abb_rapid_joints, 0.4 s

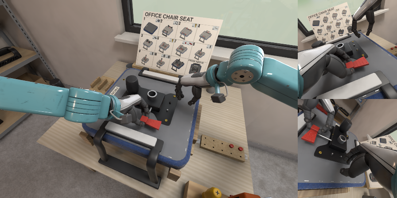R joints 61 59 -51 127 64 -72 26, 455 -194 279, 1 0 -100, 82 57 0, 26, tips 15 26 124, 23 67 125, 7 67 125. L joints 106 30 -112 126 43 -44 103, 404 -27 258, -16 -38 -91, -91 42 -1, 19, tips 16 -29 124, 23 -62 125, 7 -63 124. Torso joints 292. Base. Camera 151 -10 646, 66 -9 -75, -14 -99 0
T_ROB_R: MoveAbsJ [61.4,59.0,-50.8,127.3,63.5,-72.3,25.7], vmax, fine, tool0;
T_ROB_R: g_MoveTo 26.5;
T_ROB_R: Set_thumb [14.7,25.8,124.1];
T_ROB_R: Set_index [23.4,67.4,125.1];
T_ROB_R: Set_middle [6.5,67.3,124.7];
T_ROB_L: MoveAbsJ [106.2,29.8,-112.2,125.7,43.1,-43.9,102.7], vmax, fine, tool0;
T_ROB_L: g_MoveTo 18.6;
T_ROB_L: Set_thumb [16.1,-28.9,123.8];
T_ROB_L: Set_index [23.5,-61.9,125.1];
T_ROB_L: Set_middle [7.0,-63.1,123.6];
Set_torso [292.4];
Set_base [0.0,0.0,0.0];

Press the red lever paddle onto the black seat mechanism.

T_ROB_R: MoveAbsJ [50.3,79.0,-47.4,132.4,64.6,-58.6,28.0], vmax, fine, tool0;
T_ROB_R: Set_thumb [14.8,25.8,124.2];
T_ROB_R: Set_index [23.4,67.9,125.1];
T_ROB_L: MoveAbsJ [105.6,29.0,-112.8,125.4,43.2,-44.7,102.9], vmax, fine, tool0;
T_ROB_L: g_MoveTo 24.0;
T_ROB_L: Set_thumb [16.0,-25.8,123.9];
T_ROB_L: Set_index [23.2,-64.9,125.1];
T_ROB_L: Set_middle [7.2,-66.1,123.3];
Set_base [-0.2,-0.1,0.0];
